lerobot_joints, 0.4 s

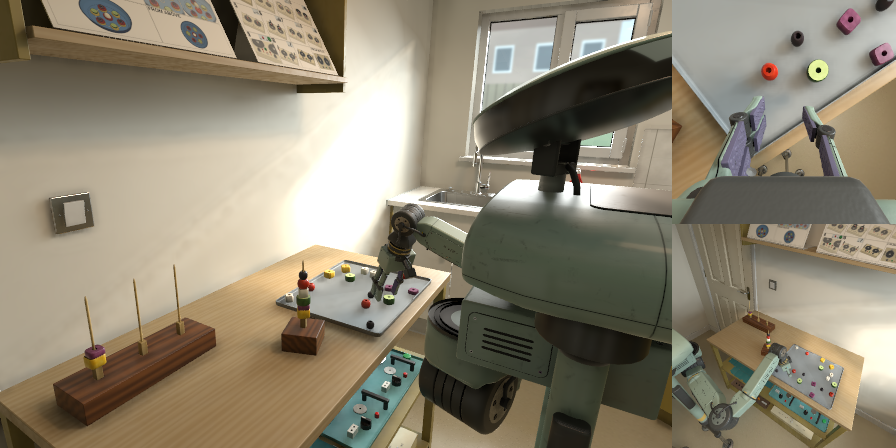R joints 108 88 -69 108 -96 94 -147, 554 -432 87, 29 -19 -94, -57 -82 -1, 48. Torso joints 619. Base. Camera 128 550 574, 50 -82 -27, -85 -52 1
{"j1.pos": 107.9, "j2.pos": 88.1, "j3.pos": -68.9, "j4.pos": 107.8, "j5.pos": -96.2, "j6.pos": 93.5, "j7.pos": -147.0, "grip.pos": 40, "t1.pos": 619.2, "forward.pos": 0.0, "left.pos": 0.0, "turn_left.pos": 0.0}

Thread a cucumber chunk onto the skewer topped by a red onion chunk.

{"j1.pos": 102.0, "j2.pos": 89.2, "j3.pos": -71.3, "j4.pos": 91.1, "j5.pos": -99.7, "j6.pos": 90.9, "j7.pos": -153.8, "grip.pos": 40, "t1.pos": 620.6, "forward.pos": -0.2, "left.pos": -0.1, "turn_left.pos": 0.0}
